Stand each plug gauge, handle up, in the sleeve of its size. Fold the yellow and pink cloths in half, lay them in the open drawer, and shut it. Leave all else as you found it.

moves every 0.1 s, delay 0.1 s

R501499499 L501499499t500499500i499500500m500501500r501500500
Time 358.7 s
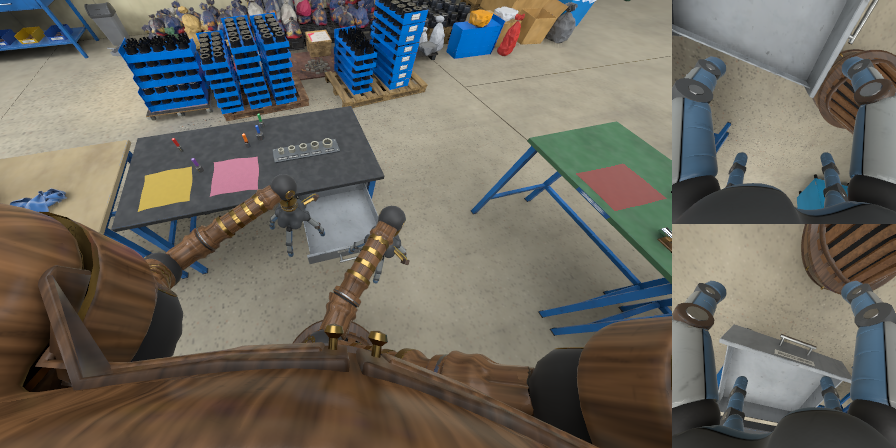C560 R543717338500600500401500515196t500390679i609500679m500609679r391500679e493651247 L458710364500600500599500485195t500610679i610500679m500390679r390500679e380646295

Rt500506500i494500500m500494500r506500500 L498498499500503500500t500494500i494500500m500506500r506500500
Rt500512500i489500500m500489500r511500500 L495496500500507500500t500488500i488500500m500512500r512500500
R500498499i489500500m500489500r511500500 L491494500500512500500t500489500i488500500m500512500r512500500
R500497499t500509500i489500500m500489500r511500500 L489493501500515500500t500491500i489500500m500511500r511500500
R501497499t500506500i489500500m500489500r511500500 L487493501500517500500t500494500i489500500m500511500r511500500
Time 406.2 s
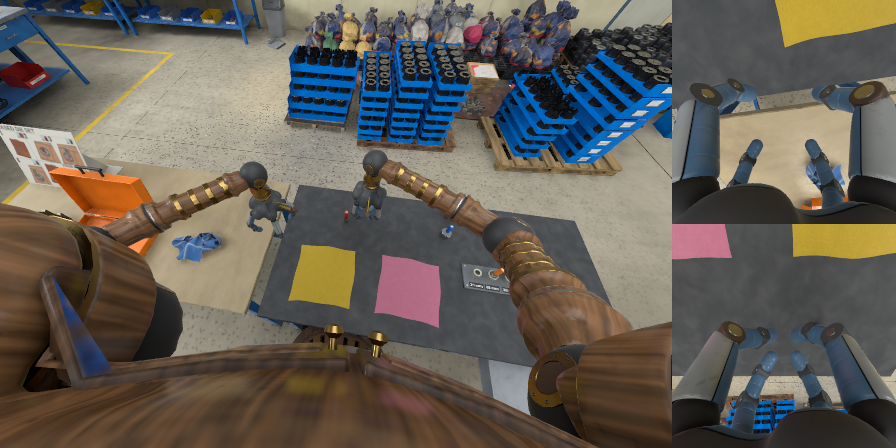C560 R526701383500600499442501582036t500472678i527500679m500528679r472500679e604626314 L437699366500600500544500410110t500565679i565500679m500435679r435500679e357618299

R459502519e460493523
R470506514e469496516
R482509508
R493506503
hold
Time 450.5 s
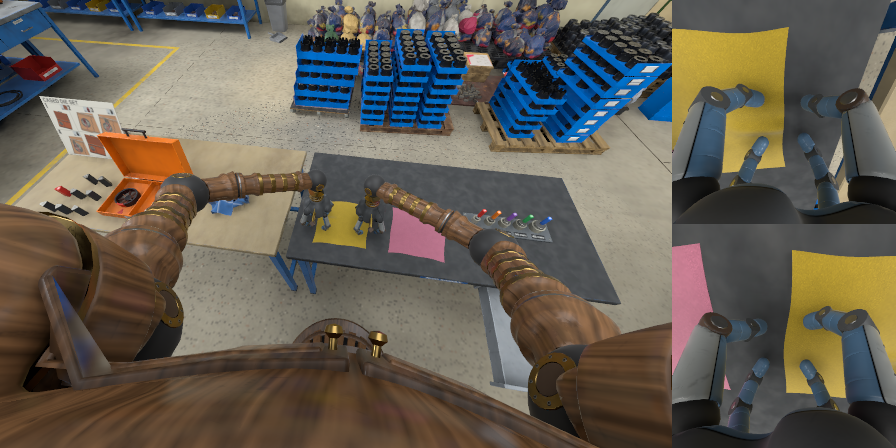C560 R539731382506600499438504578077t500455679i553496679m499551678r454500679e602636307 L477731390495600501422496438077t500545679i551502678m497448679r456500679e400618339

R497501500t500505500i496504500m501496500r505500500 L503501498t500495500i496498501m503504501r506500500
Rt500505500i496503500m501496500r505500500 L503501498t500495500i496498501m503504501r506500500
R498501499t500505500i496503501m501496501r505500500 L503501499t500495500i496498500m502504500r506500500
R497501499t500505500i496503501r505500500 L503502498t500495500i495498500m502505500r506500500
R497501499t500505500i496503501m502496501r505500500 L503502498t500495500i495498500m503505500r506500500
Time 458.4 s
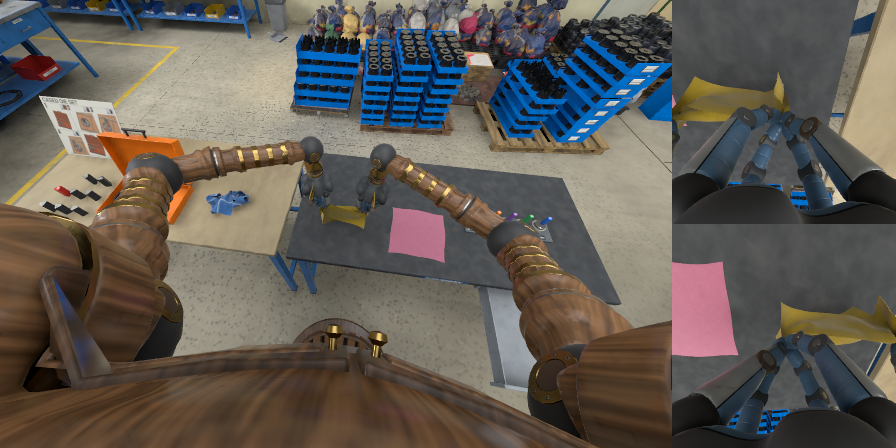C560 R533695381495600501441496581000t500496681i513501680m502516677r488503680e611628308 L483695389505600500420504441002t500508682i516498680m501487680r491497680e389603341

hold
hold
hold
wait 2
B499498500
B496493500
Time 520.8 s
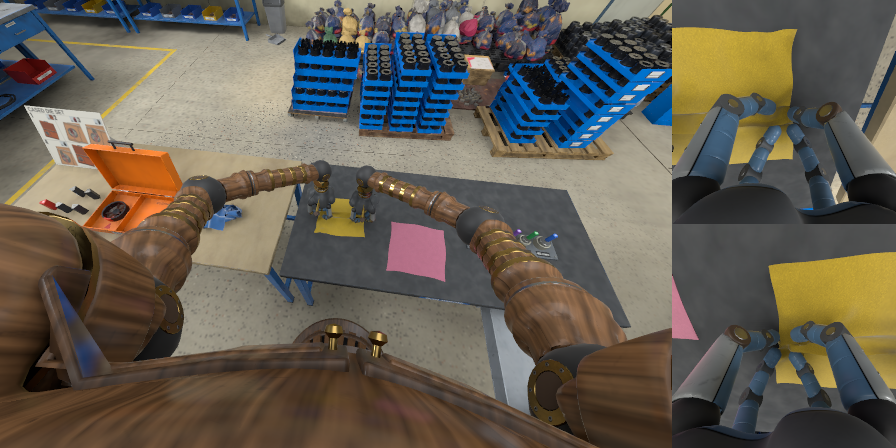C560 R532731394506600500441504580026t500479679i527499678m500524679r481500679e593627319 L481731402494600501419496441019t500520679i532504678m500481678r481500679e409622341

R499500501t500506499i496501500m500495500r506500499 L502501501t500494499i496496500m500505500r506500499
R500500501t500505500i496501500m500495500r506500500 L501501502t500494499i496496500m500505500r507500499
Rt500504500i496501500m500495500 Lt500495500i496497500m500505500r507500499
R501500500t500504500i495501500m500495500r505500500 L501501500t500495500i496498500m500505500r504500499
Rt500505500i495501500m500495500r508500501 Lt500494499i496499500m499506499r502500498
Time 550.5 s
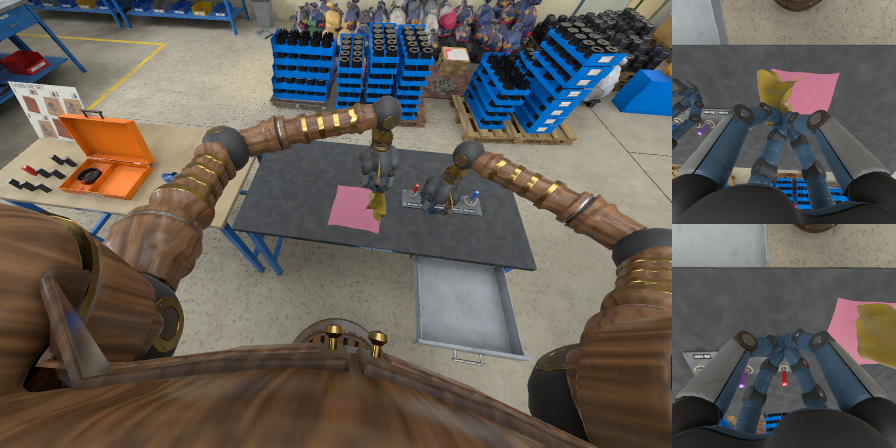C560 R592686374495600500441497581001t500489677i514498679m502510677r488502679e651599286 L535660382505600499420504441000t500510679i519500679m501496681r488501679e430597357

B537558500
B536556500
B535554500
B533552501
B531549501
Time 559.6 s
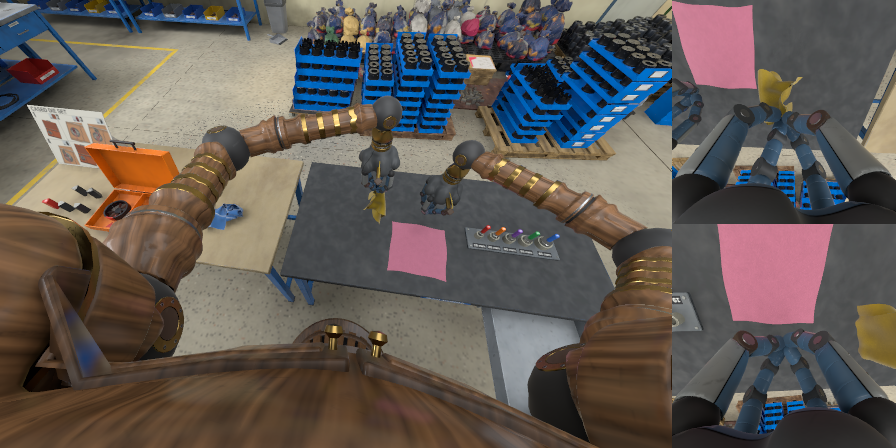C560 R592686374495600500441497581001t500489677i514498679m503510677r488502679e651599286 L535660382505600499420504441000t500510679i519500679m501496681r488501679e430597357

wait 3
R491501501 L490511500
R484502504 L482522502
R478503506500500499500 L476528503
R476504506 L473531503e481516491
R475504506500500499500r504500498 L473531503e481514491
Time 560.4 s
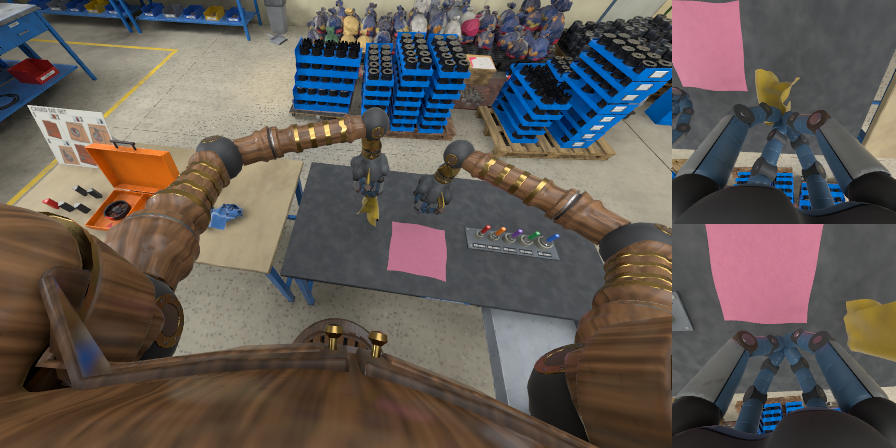C560 R585688376495600500441497581001t500489677i514498679m503510677r488502679e648601290 L527670383505600499420504441000t500510679i519500679m501496681r488501679e425602355

R475504507 L473530503e481514490
R475504507 L472530503e481514490
R475505506501500499500 L472530503e481514489
R474505506 L472529503e483514488
R474504506500500499500 L471529503e483513488
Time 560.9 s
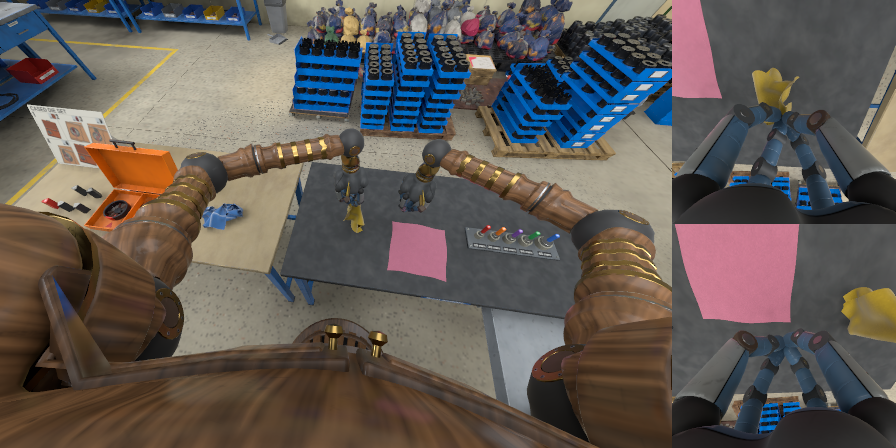C560 R572691380497600500441498581001t500489677i514498679m503510677r488502679e640603299 L513688386505600499419504441000t500510679i519500679m501496681r488501679e413609348

R475504507 L471530503e484512488
R475504507 L472530504e486512488
R475504506501500499500 L472530503e487512488
R475505506 L472530502e487511488
R475505506 L472529503
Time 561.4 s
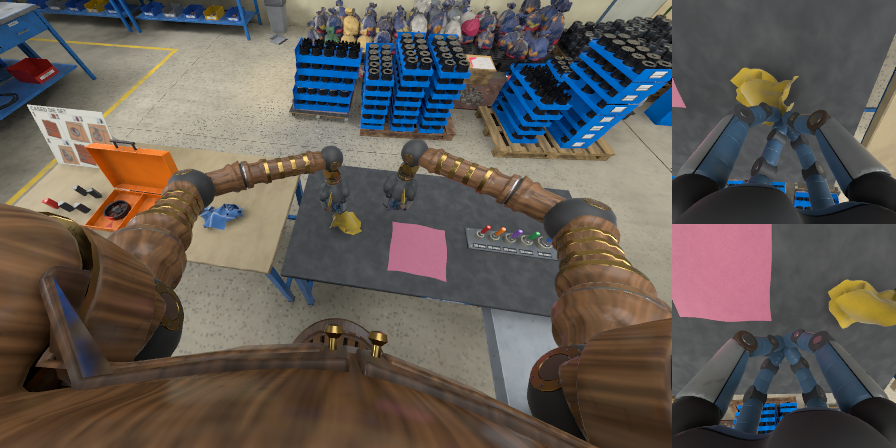C560 R558694385498600500441499581001t500489677i514498679m503510677r488502679e631605308 L498705388505600499419504441000t500510679i519500679m501496681r488501679e403617341

R476505506500500499500 L472529503
R476505506 L472528504
R476504507e478501516 L470528504
R477504506e479500515 L469526504
R479503505 L468522504
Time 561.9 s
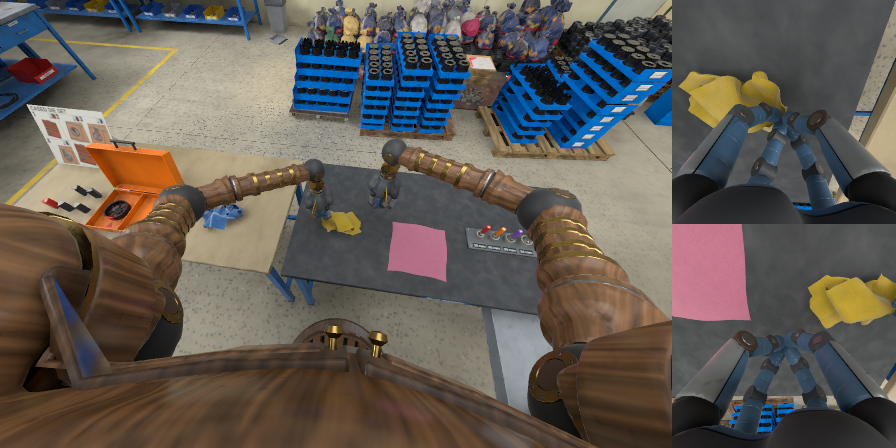C560 R545697389500600500441500581001t500489677i514498679m503510677r488502679e620607316 L482722391505600499419504441000t500510679i519500679m501496681r488501679e396623334

R483502504 L473517503e492503493
R489502503501501499500 L480512501e495501496
R495501501 L489506500
R499500499500500500500
hold
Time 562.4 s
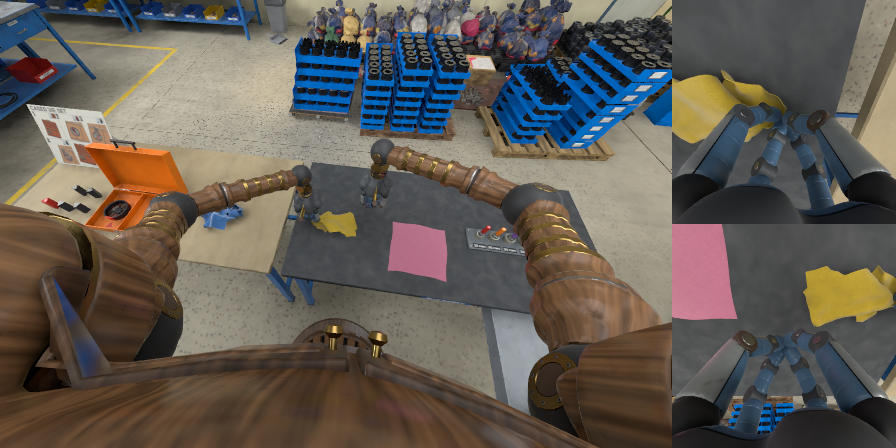C560 R538699391501600500442500581001t500489677i514498679m503510677r488502679e613607321 L471730392506600499420504441000t500510679i519500679m501496681r488501679e391625329

hold
L500499499
L500499499
hold
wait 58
R492507500
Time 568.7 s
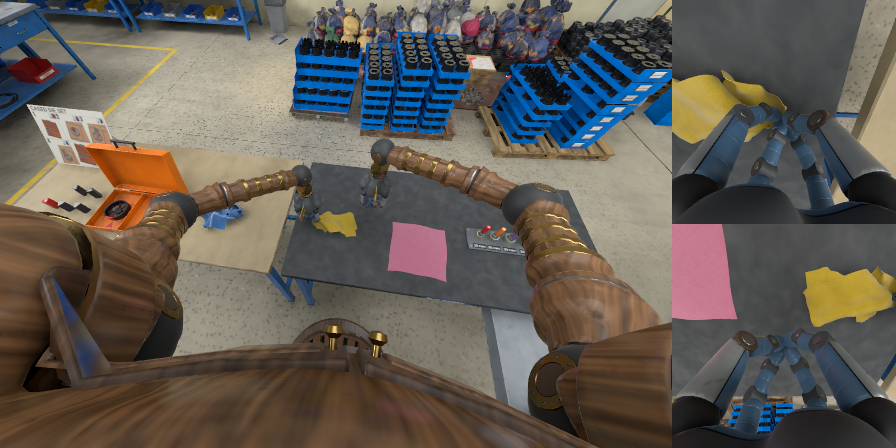C560 R538699391500600500441500581001t500489677i514498679m503510677r488502679e613607321 L471729392505600499420504441000t500510679i519500679m501496681r488501679e391625329

R483517502
R474526503
R470530505t500502500
R468533505e462513510
R470535504e461513508
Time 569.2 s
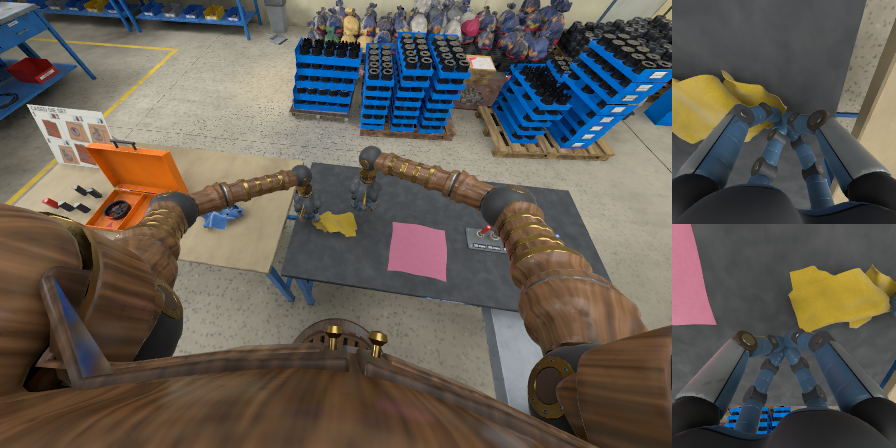C560 R528710393500600499442501581001t500489677i514498679m503510677r488502679e601613324 L471729392505600499420504441000t500510679i519500679m501496681r488501679e391625329

R478536502e466515503
R487535501t500501499e472516499
R494528500e480513498
R498520500e486509497 L501499501
R502510506e489503500 L503499510
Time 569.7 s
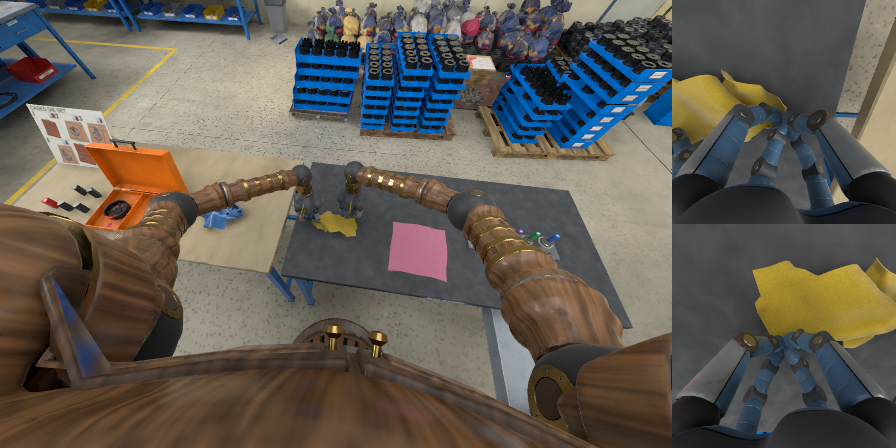C560 R517729395501600499441501581001t500489677i514498679m503510677r488502679e585620325 L471729392505600499420504441000t500510679i519500679m501496681r488501679e391624329

R506502511t500507497i487501493m499490494r512500493e489499503 L506499520
R508502515t500512493i480502488m499482489r519500488e487498504 L507500526
R508502517t500514493i477502487m498480488r522500487 L507500528
R508501517r521499487 L506499527
R508501516t500513493m498481489 L507498526
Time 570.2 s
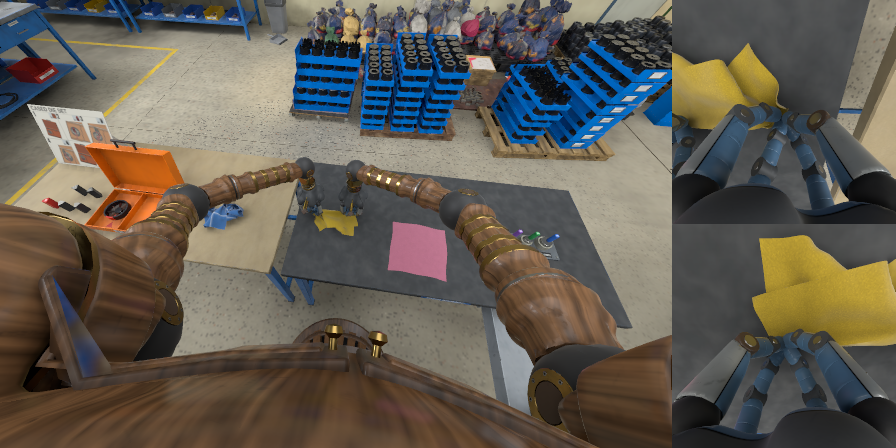C560 R519731402500600499441501581000t500491677i513497678m503508676r490502678e580620327 L473730404505600499420504441000t500510679i519500679m501496681r488501679e400623336

R509501516m498480489r521499487 L507499527
R510502516i477502486 L507499527e529493516
R510501517m497480488r522499487 L507498527e531492515
R510501517t500514492 L507498526e533494513
R508502515m497480487 L507499523e533495511
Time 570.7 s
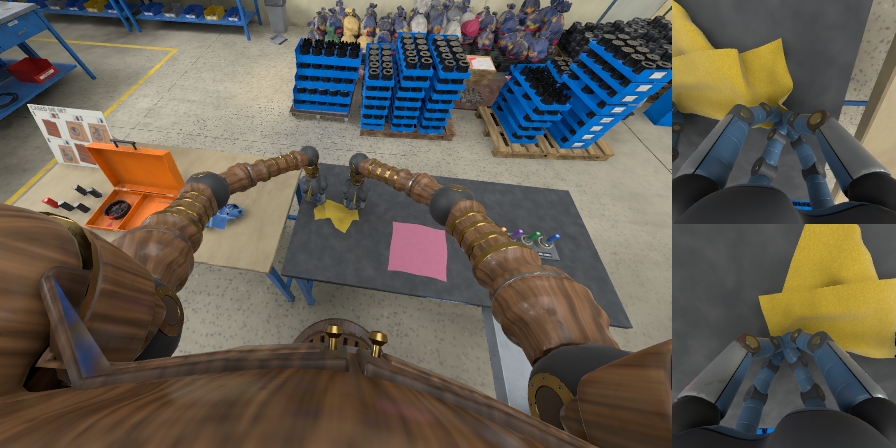C560 R523731412500600499441501581000t500491678i513497679m503507678r490501679e571618330 L477730421505600499420504441000t500510679i519500679m501496681r488501679e417619344

R506501512 L505499520e531496510
R505501507i476504486r522499486 L503499511
hold
L500498499
hold
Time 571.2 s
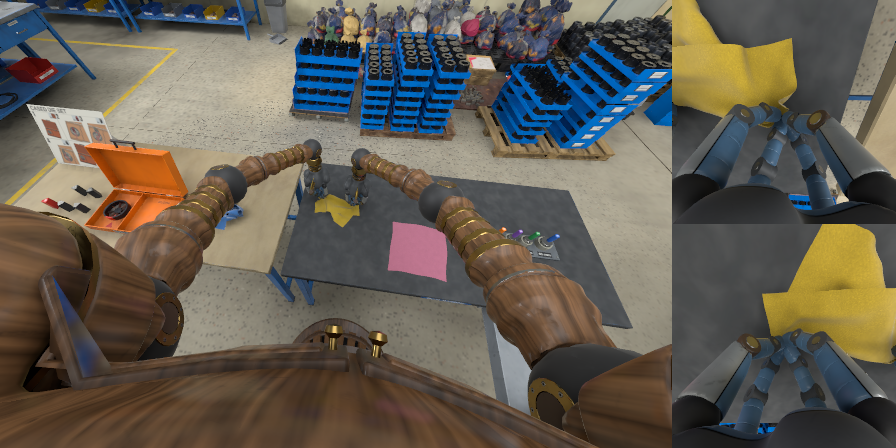C560 R525731416500600499441501581000t500491678i513496679m503507678r490501679e567616330 L479730428505600499419504441000t500510679i519500679m501496681r488501679e424618346

hold
L501499499
hold
L502499499
hold
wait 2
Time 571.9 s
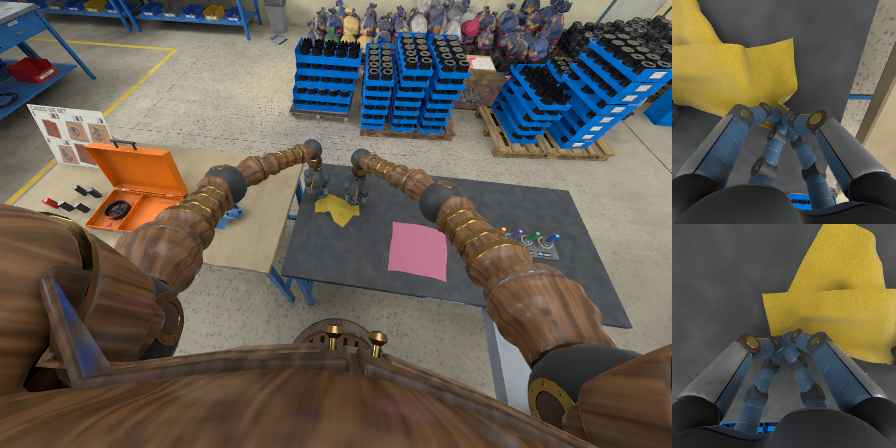C560 R525731416500600499441501581000t500491678i513496679m503507678r490501679e567617330 L479730428505600499420504441000t500510679i519500679m501496681r488501679e424618347

L500498499t500488493i481500489m499521488r519499488
R502501499 Lt500498496i490500494m499506494r508499493
R502500499 L501497499t500511501i500500498m499489498r495499498
Lt500512501i504500500m499482498r490499500
R502499498 L500497499t500512502m500478501
Li504500501m500482500
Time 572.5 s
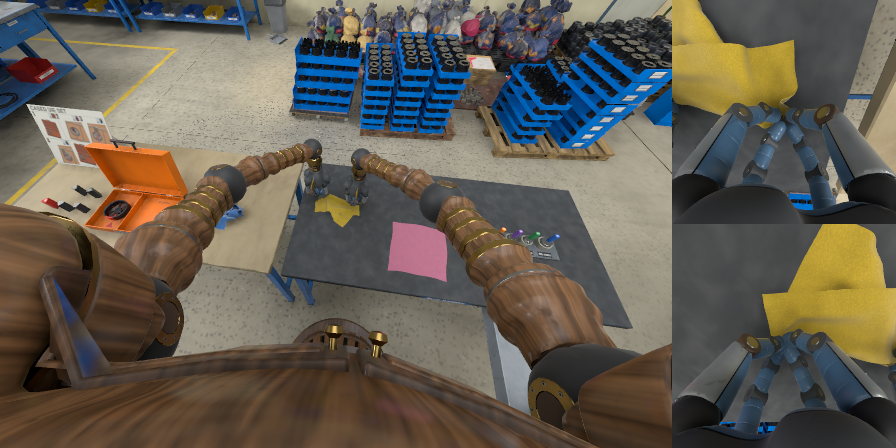C560 R525731416500600499441501581000t500491678i513497680m503507678r490501679e567616330 L479729428505600499420504441013t500520679i520500678m500487678r482500678e424618346

R501498498 L500497498t500502500m500493500
R501496498 L501496498m500500499
R501490498 L501488498
R501482497 L501480496
R501475490 L501476486500500501500
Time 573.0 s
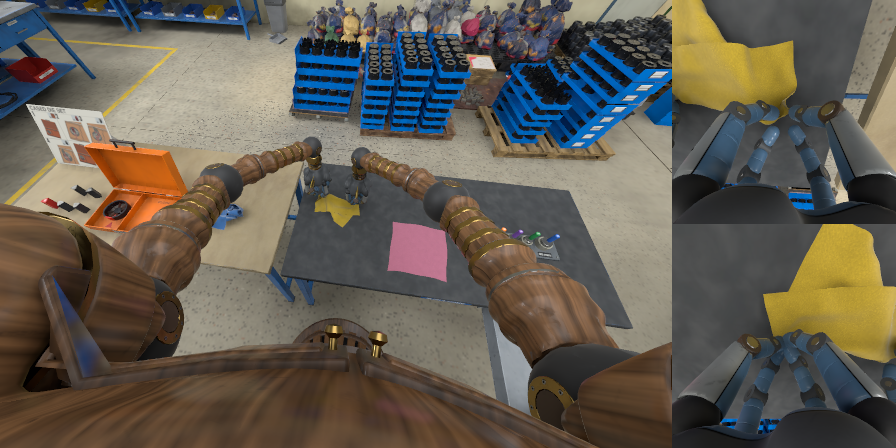C560 R525728415501600500441500581000t500491678i513497680m503507678r490501679e569616330 L479725428505600500420504441027t500523679i523500679m500476679r477500679e422617346

R502473481e531492499 L501478473500500502500e476494497
R503484469e535498494 L501488460500501503500e474499493
R503499461e531507489 L501501454500501503500e479507489
R502516470 L501518463499500502500e493513490
R502527486 L501530479499500501500
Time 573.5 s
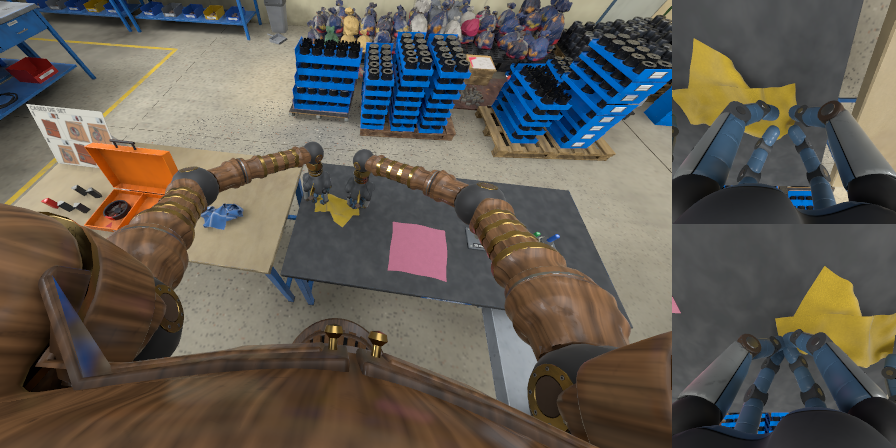C560 R526721402501600501441499581000t500491678i513497680m503507678r490501679e589615327 L479720411501600501419502441027t500523679i523500679m500477679r477500679e406616343

R501527496t500509495i484503491m497487493r515499491 L500530491499500501500
R500520496t500503499i494502497m496497498r505498497 L500522495
R500509487i493502497m497496498 L499511487
R500503474t500508495i486502492m497489493r513499492 L498503475
R500504466t500513492i478502487m498480488r522498487e518507490 L497503468t500501500e485506490
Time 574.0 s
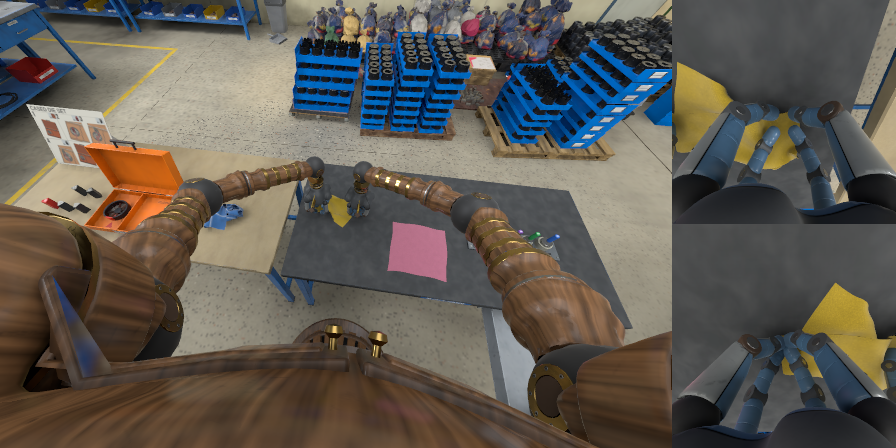C560 R526731398500600500442500581000t500491679i513499680m502509679r488502680e588621324 L479731404500600500419500441026t500521678i523500679m498476679r477500679e407622338

R500503464t500514491i476501485m498478486r524498485e518506490 L498502466m503501500e485505490
R500503465m498478486e517507489 L498502467t500503501m504502500e486506489
R499503465e515508488 L497502467e487506489
R499503464t500513492e514508488 L497502467r500502500e487506489
R500503464i477501486e513507488 L497502467r500503500e488506488
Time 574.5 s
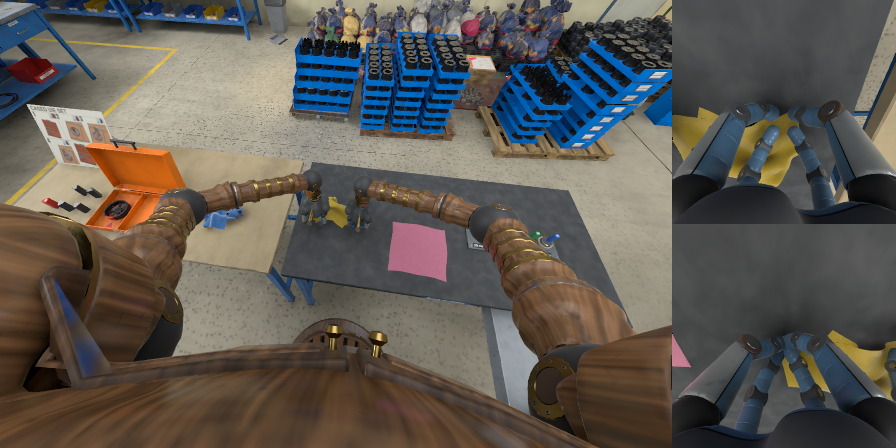C560 R525731380500600501441499581000t500492678i512499679m502508678r489502679e600624318 L477731388500600501419501441024t500521678i523500679m501478679r477498679e396625332

R500503465e512507488 L497502466e489506488
R500503464e511507488 L497502466t500503502r500503500e489506488
R499503464e510507488 L497502466t500504502e489506488
R499503464e510507488 L497502467e490505488
R500503465e510507488 L497502467e490505488
